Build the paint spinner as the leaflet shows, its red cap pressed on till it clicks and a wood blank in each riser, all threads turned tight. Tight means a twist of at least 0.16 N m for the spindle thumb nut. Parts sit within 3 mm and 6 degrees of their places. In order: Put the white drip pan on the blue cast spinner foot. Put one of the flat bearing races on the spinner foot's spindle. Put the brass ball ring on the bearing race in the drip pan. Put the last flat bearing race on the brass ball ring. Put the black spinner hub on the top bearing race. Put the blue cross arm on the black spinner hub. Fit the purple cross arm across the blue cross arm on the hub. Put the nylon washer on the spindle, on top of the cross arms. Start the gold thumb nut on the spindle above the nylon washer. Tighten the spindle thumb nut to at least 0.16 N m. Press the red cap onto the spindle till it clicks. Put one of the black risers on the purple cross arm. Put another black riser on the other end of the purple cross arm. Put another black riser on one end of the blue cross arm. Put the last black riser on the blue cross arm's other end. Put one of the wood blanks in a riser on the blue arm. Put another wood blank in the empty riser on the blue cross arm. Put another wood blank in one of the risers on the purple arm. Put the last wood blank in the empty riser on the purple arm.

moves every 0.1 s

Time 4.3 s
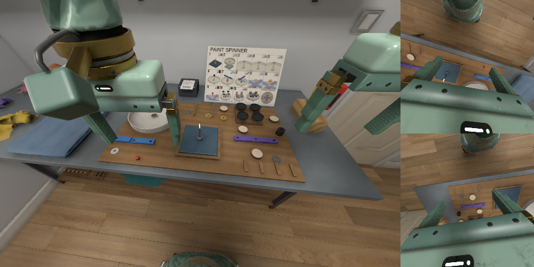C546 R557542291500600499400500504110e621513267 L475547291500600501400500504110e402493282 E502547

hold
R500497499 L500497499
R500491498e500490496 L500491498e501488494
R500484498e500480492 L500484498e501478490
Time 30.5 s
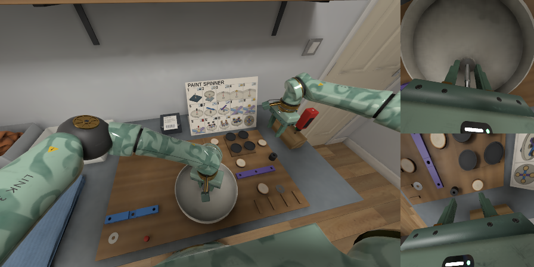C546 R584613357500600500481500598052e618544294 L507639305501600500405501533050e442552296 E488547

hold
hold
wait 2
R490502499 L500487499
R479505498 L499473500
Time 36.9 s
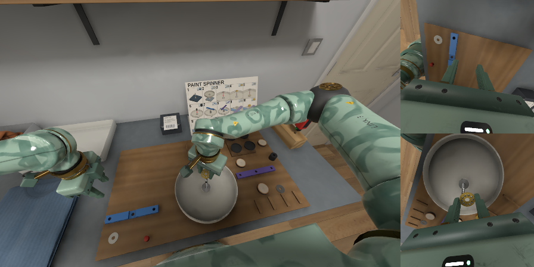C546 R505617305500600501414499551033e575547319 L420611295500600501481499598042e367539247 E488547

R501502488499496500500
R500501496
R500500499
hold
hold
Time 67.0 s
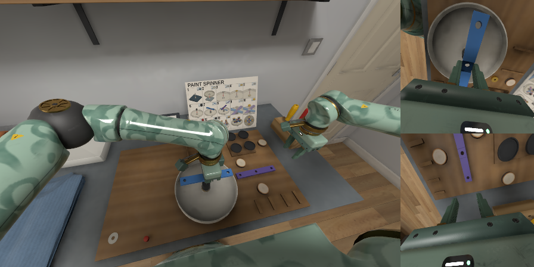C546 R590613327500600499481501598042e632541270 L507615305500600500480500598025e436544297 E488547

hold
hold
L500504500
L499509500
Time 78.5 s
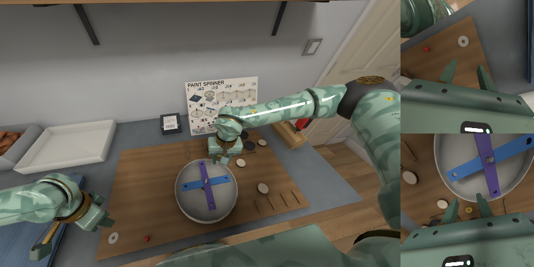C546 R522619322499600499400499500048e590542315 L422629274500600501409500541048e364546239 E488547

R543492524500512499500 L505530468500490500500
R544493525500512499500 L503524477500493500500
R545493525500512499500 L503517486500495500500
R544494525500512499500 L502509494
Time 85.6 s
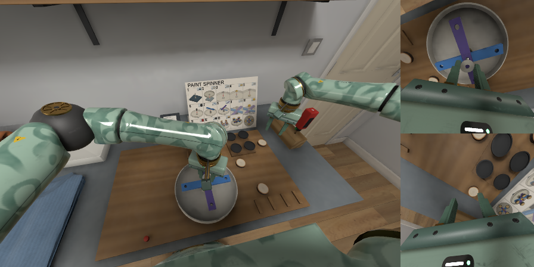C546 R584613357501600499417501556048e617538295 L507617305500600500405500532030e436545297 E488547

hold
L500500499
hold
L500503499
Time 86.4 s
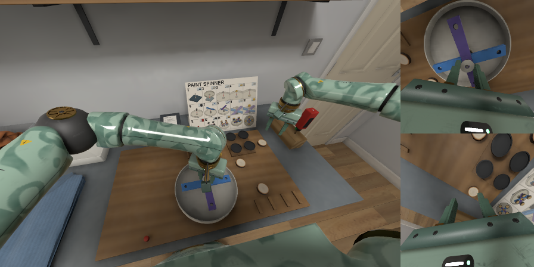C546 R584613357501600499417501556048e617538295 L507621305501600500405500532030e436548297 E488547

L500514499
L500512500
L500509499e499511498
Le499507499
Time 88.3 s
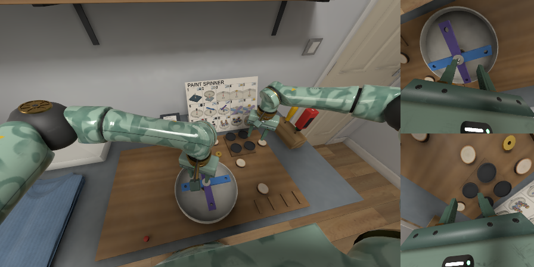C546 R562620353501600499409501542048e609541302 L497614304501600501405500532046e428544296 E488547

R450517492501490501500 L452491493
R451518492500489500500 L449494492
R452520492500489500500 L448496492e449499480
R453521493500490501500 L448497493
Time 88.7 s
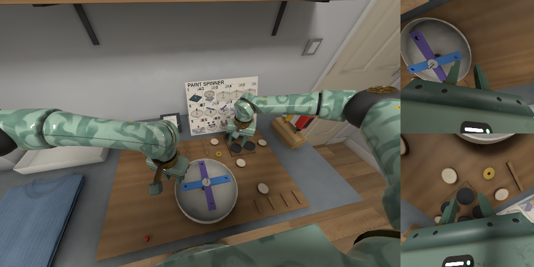C546 R540629350501600499404501527048e597545311 L475612301501600501405501532032e407541290 E488547

R455522493500491501500 L448498492
R460524493500492500500 L448499492
R472522495500494500500 L448499493
R484518498501497501500 L447500493
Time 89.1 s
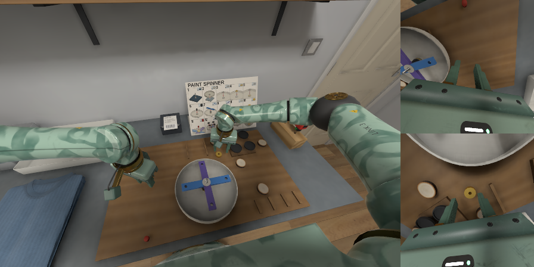C546 R525639348501600498401501516048e583552316 L452611299501600501405501532032e387541276 E488547

R494509499501499501500 L448500492
R499502499 L449500492
L450501493
L452502493
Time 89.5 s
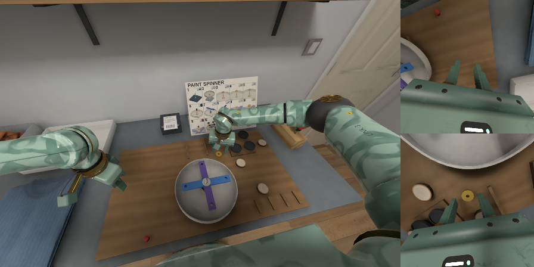C546 R524641348500600499401500516048e581554316 L432611296501600501405500532032e371541257 E488547

L462501495
L475500497
L487500498
hold
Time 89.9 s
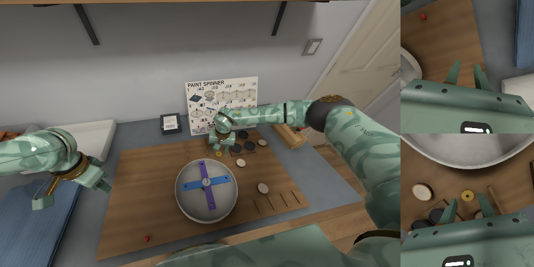C546 R524641348500600499401500516048e581554316 L420611295501600501405500532032e366541246 E488547

hold
hold
R500509500
R500518500
R500517500 L500500500
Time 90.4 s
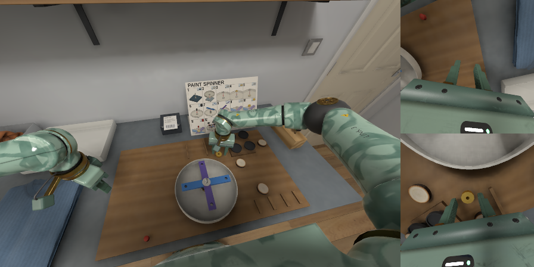C546 R524644348500600499401500516048e580556316 L420612295500600501405500532032e366541246 E488547

R500512500
R500506500
hold
hold
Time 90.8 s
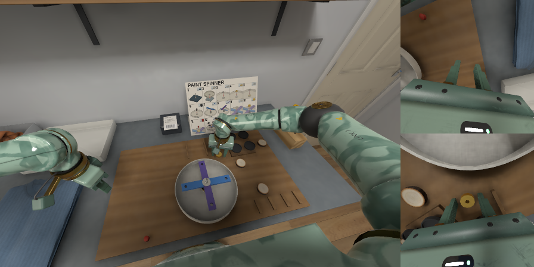C546 R524648348500600499401500516048e579558316 L420612295500600501405500532032e367541246 E488547

R500499499500500500470
hold
hold
R500500500
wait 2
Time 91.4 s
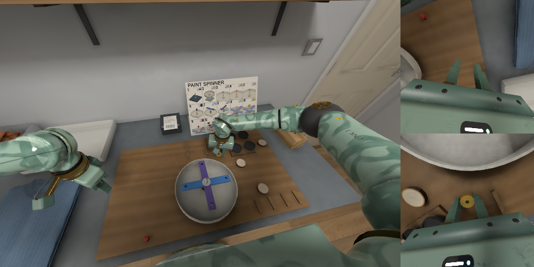C546 R524648348500600499401500516030e579558316 L420612295500600501405500532032e367541246 E488547

R500488499500499500500
R498475496500498500500
R495464488500495500500
R492458479500491500500
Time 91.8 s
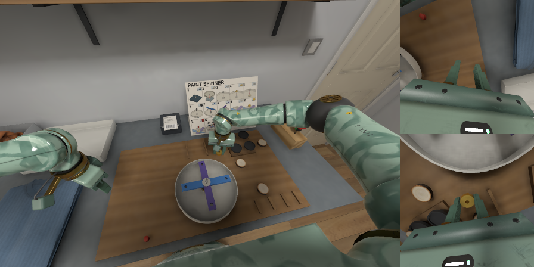C546 R522639345500600499401500512030e582552316 L420612295500600501405500532032e366541246 E488547

R489459471500487500500
R486465465499484500500
R484471461499483500500
R484477459499482500500
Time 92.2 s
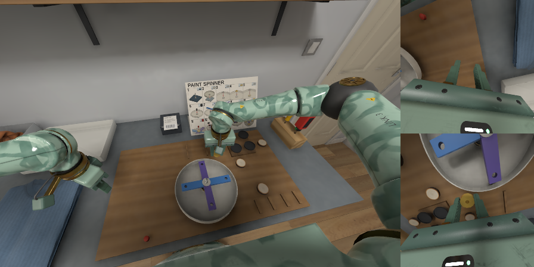C546 R517623331500600500401500490030e584542317 L420612295500600501405500532032e367541246 E488547

R484482459499481499500
R483486459499482500500
R483490459500482500500
R485494462500482500500
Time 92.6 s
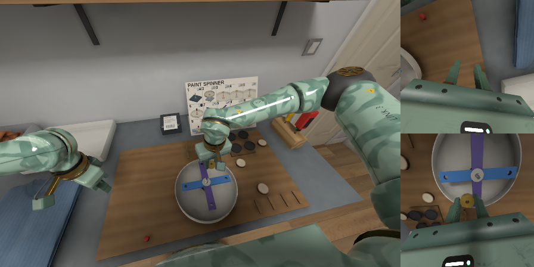C546 R509616313500600500407500462030e578538319 L420612295500600501405500532032e367541246 E488547

R488500470499486500500
R492503479499491500500
R496503489
hold
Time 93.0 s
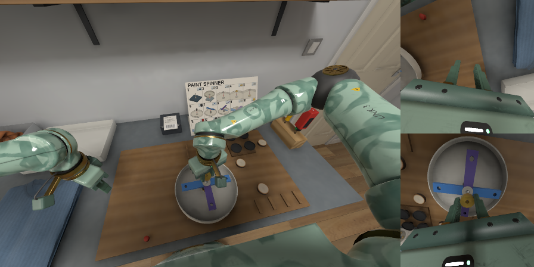C546 R505617304501600499414500449030e572538320 L420612295500600501405500532032e367541246 E488547

hold
hold
R500503500
R500508500
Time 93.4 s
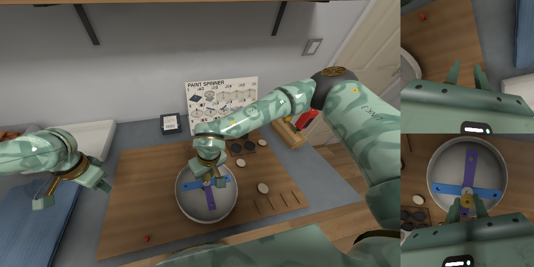C546 R505618304500600499414500449030e572539320 L420612295500600501405500532032e367541246 E488547

R500509499500499500500
R501508499
R501510499
R501514500
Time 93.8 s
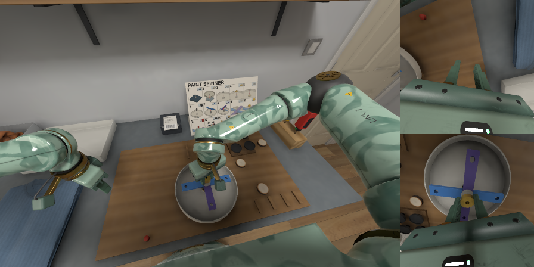C546 R505622303501600499414500448029e572541320 L420612295500600501405500532032e366541247 E488547

R500510501
R500512501
R500512501
hold
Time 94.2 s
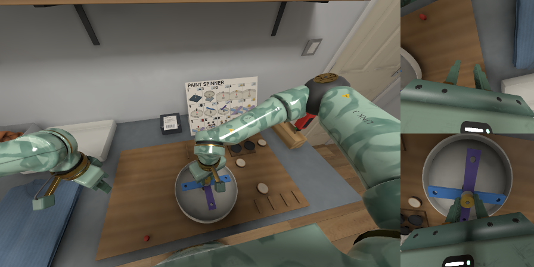C546 R506624303500600499414500448029e572542320 L420612295500600501405500532032e366541247 E488547

R499506501
hold
R499504501500504500500
R499504501500524500500
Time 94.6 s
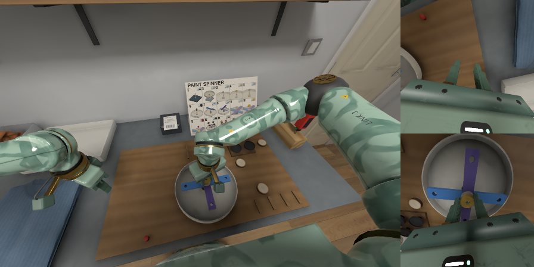C546 R505625303500600499411500455029e571543320 L420612295500600501405500532032e366541247 E488547

R499503501500545500500
R499503501500553500500
R500502501500555500500e507522496
R500502501500556500500
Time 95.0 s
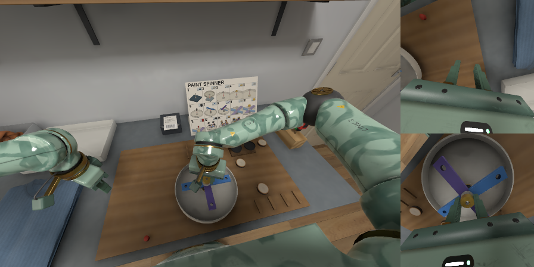C546 R505625303501600499405501532029e574550319 L420611295500600501405500532032e367541247 E488547

R500502501500556500500
R500503501500556500500
R501503501500556500500
R501503501500556500500e506523492
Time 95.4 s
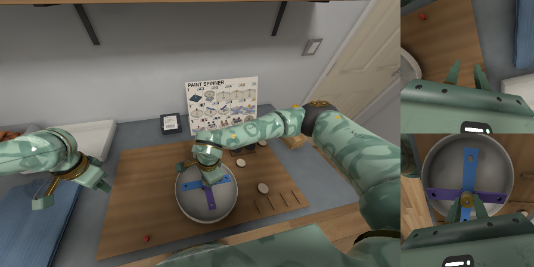C546 R505625303501600499462501592029e576558317 L420611295500600501405500532032e367541247 E488547

R501503501500555500500
R501503501500555500500
R501503501501556500500
R501503501501556500500e502509496
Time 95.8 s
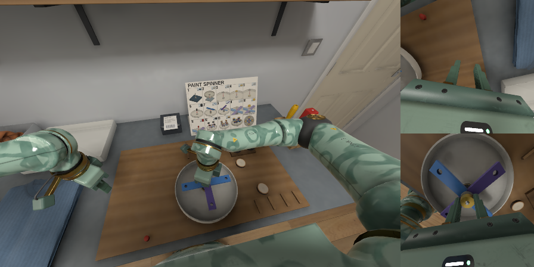C546 R505625304501600499544501590029e577567314 L420612295500600501405500532032e367541247 E488547

R501503500501556500500e502502499
R501503500500555500500e502503499
R501503500500555500500e502504499
R501503500501555500500e501502499
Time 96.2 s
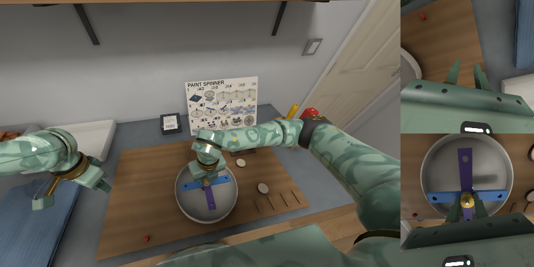C546 R505625304501600498596500527029e577567314 L420611295500600501405500532032e367541246 E488547

R501503500501555500500e501501499
R501503500501556500500e501501499
R501503500501556500500e501502499
R500503500501555500500e500502499
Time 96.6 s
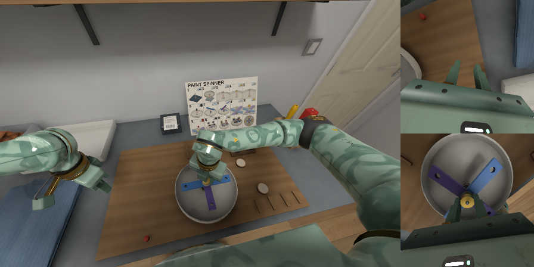C546 R505625304500600499589499455029e578567313 L420612295500600501405500532032e366541247 E488547

R500503500500555500500e500502499
R500503500500556500500e500501500
R500503500501552499500
R500503500501532499500
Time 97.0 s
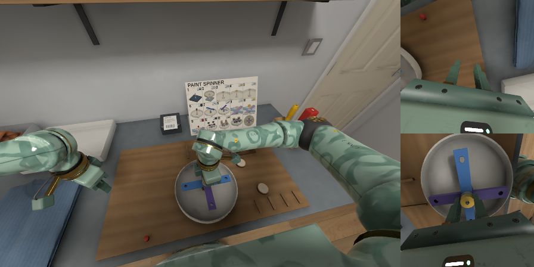C546 R505625303500600499523499403029e578568313 L420611295500600501405500532032e366541247 E488547

hold
R500504501500502500500
hold
R500500500500500500500
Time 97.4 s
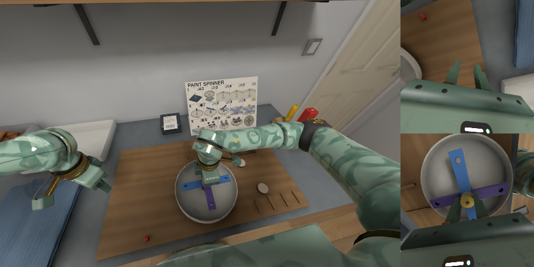C546 R505625304500600498519499402029e578569313 L420611295500600501405500532032e366541247 E488547

hold
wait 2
R500499500
hold
hold
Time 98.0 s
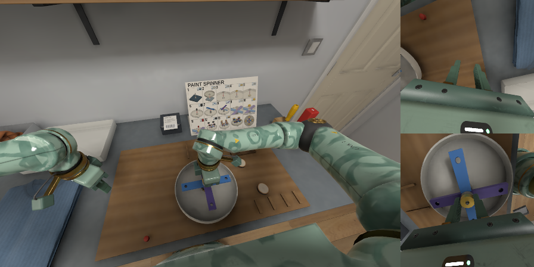C546 R505625303500600498519498402029e578569312 L420611295500600501405500532032e367541246 E488547

hold
R500499500500500500510
R500501500
R500503500
R500503500501501499500
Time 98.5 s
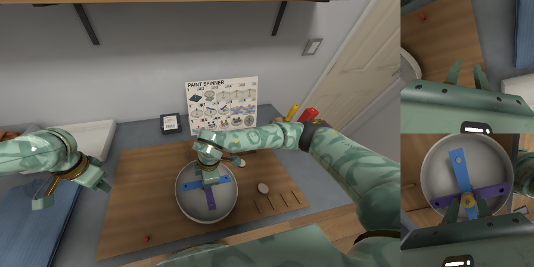C546 R505625303500600498519498402039e578570312 L420611295500600501405500532032e367541246 E488547

hold
R500500500500485500500
R500500500499461500500
R500499499499447500500
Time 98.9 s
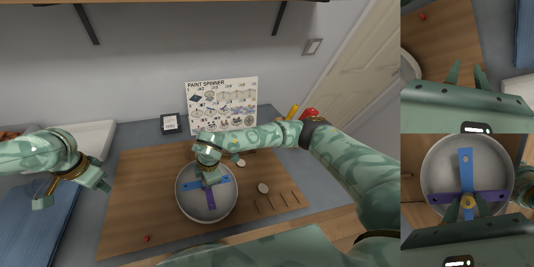C546 R505626304501600499545498411039e577567314 L420611295500600501405500532032e366541246 E488547

R500499499500444501500
R500499500500443501500
R500499500500444500500
R500500499500444500500
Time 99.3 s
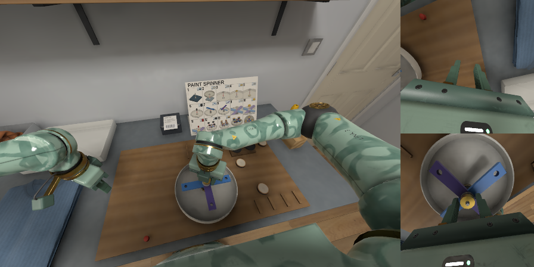C546 R505626304501600499597499476039e576558317 L420611295500600501405500532032e366541246 E488547

R500500499499443500500
R500499500499443500500
R500499500500443500500
R500499499500444501500
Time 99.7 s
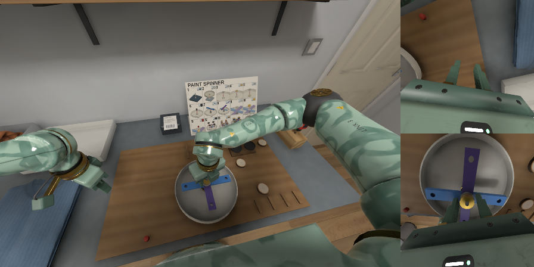C546 R505626304501600499581500559039e573550319 L420611295500600501405500532032e367541246 E488547

R500499499499443500500
R500500499499443500500
R500500500499443500500
R500499500500443501500
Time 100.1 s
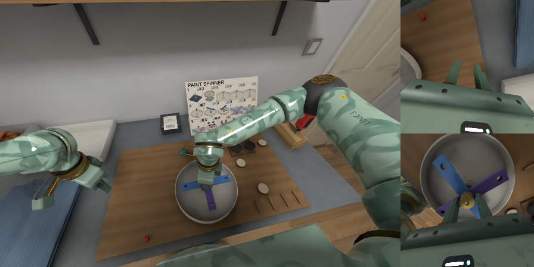C546 R505626304501600499506501600039e570542320 L420611295500600501405500532032e367541246 E488547

R500499500500444501500
R500499499500444500500
R500500499499443500500
R500500499499444500500
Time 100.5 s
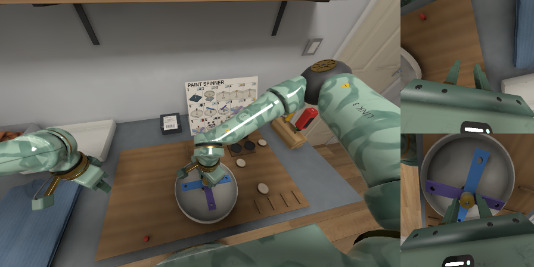C546 R505626303500600499435501576039e567535320 L420611295500600501405500532032e366541246 E488547

R500499500500444500500
R500499500500443500500
R500500499500444500500
R500500499499444500500
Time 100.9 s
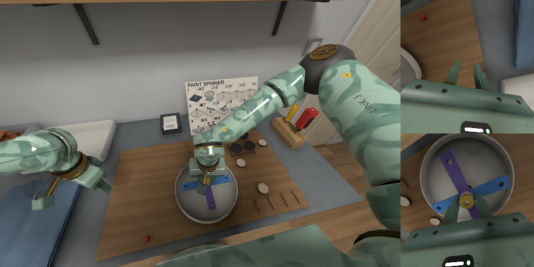C546 R505626304500600499401500489039e562528320 L420611295500600501405500532032e367541246 E488547

R500499499499444500500
R500499500500458500500
R500500500500482500500
hold
